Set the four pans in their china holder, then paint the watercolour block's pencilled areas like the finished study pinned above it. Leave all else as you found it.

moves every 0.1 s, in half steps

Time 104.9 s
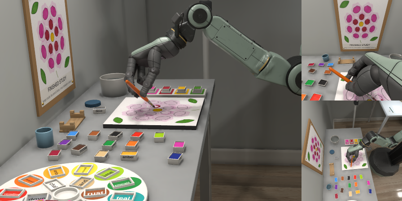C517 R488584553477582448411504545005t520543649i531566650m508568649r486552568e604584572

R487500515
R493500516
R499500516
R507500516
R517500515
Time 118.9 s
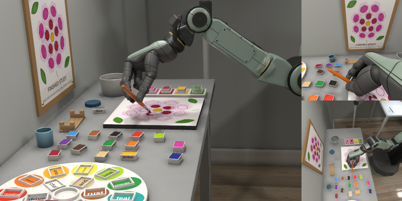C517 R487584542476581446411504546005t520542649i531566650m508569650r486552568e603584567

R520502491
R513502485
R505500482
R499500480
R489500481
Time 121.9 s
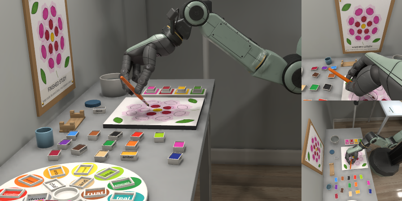C517 R485581550476580445411505546006t520542649i531566650m508569650r486552568e601583570

R492500536
hold
R500502500
hold
R500502498
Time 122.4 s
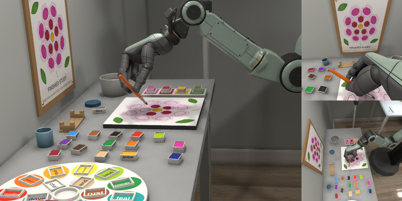C517 R484581553476580445411505546006t520542649i531566650m508569650r486552568e600582572

R496512492
R495522484
R503518482
R511506483
R507498482
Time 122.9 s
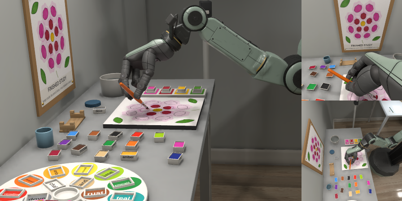C517 R485584549476580446411505546005t520542649i531566650m508569650r486552568e602583571

R499498478
R489500479
R481500485
R480500495
R482500503
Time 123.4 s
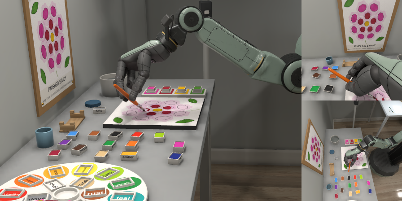C517 R482584546476580445411505546005t520542649i531566650m508568650r486552568e599582569

R486500507
R488500509
R493500514
R499500522
R509500522
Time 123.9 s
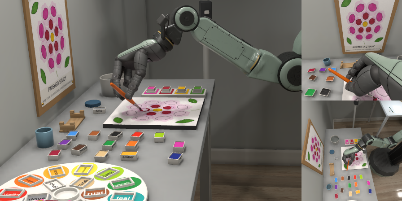C517 R480584550476580446411505546005t520542649i531566650m508568650r486552568e597581570

R517502517
R520502507
R522500497
R515500487
R507500484
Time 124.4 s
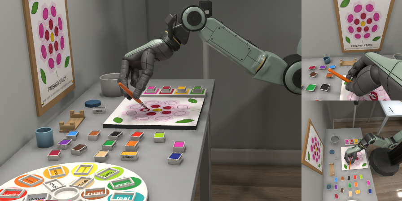C517 R484584549476580446411504546005t520542649i531566650m508569650r486552568e601583571

R497500482
R489500483
R483500489
R480500499
R484500509
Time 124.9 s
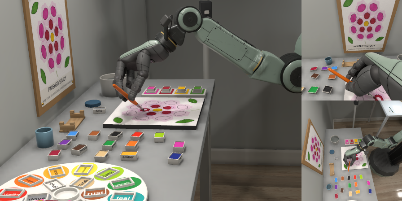C517 R481584547476580445411505546005t520542649i531566650m508568650r486552568e599582569

R493500514
R505500518
R513500515
R516500503
R516500493
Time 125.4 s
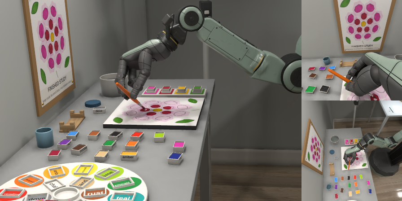C517 R483584550476580445411505546005t520542649i531566650m508569650r486552568e600582571

R505500488
R493500486
R488500493
R488500501
R496500508
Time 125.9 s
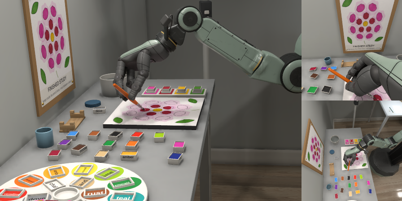C517 R481584548476580445411505546005t520542649i531566650m508568650r486552568e599582570

R506500510
R508492510
R506482510
R504476506
R502476502
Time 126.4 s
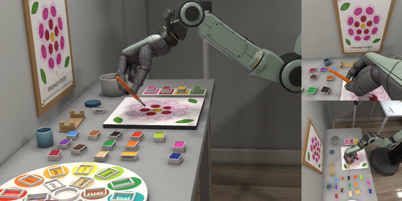C517 R483581550476580445411505546006t520542649i531566650m508568650r486552568e599582571

R500484500
R500492500
hold
hold
R518486501506498498500
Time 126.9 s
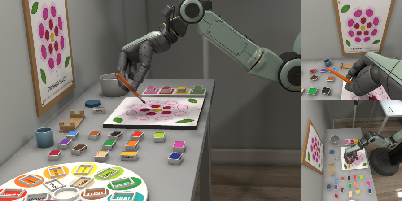C517 R484579550476581446411505546006t520542649i531566650m508569650r486552568e598581571

R540474506510496496500
R565486515504498498500
R579506522498500502500
R567524523492502502500
R543530518490502502500
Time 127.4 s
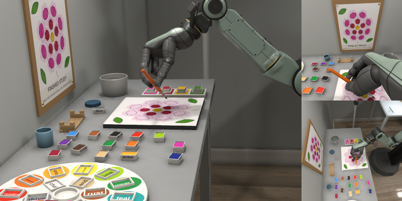C517 R500579555476580446411504546006t520542649i531566650m508568650r486552568e609587572

R520522509
R506508502498500500500
hold
R500500500
R500502500
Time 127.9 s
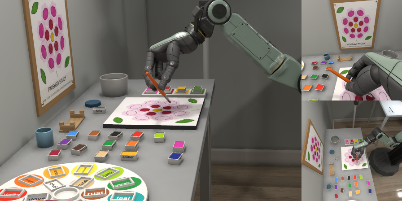C517 R502581555475579444411504546006t520542649i531566650m508568650r486552568e613589573

R496512494
R495522486
R503518482
R511506481
R509500480
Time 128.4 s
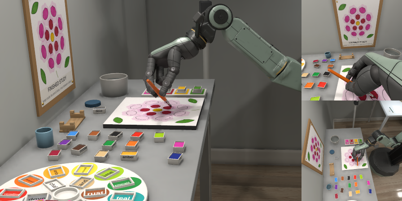C517 R502584551475579444411504546005t520542649i531566650m508569650r486552568e615590572

R501500476
R491500482
R488498491
R494492502
R501484510
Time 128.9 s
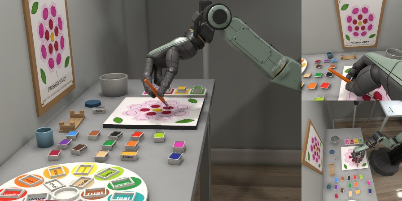C517 R501583549475579444411505546006t520542649i531566650m508568650r486552568e614589571

R502476510
R502474504
R500484500
hold
hold
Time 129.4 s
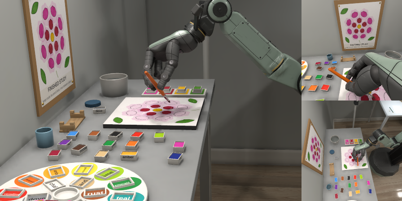C517 R501579550475579444411504546006t520542649i531566650m508569650r486552568e611588571

hold
R495486510
R483470525498500500500
R468464548496500500500
R453466568494498500500
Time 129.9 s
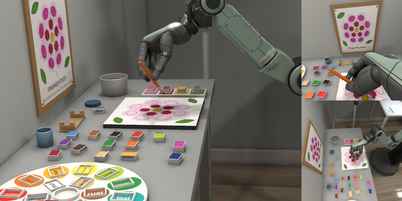C517 R496573557475578443411505546006t520542649i531566650m508569650r486552568e606585573

R444470583492498502500
R440474591492500502500
R441476593492500502500
R443478595490500504500
R443482597488502507500
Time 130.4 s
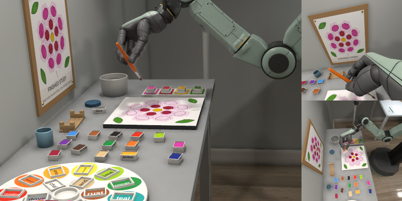C517 R480566582475572436410507544006t520542649i531566650m508569650r486552568e592576587

R443482597488502507500
R445482597488502507500
R445484597488504509500
R448490591490504508500
R456496582492504506500
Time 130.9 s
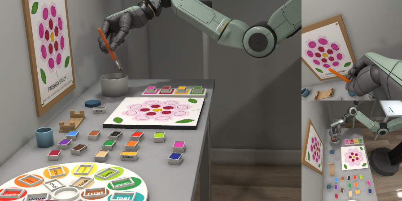C517 R465562607470563428410507544006t520542649i531566650m508569650r486552568e583562603

R467506562494504504500
R478512537
R489510517
hold
hold
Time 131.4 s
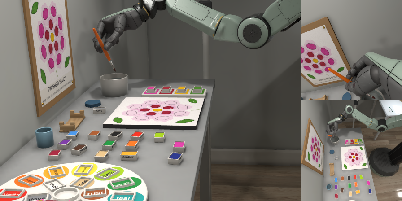C517 R460563615468561428411506545006t520542649i531566650m508569650r486552568e580557608

R500502498
R500506500
R502520502
R504538508
R507550514
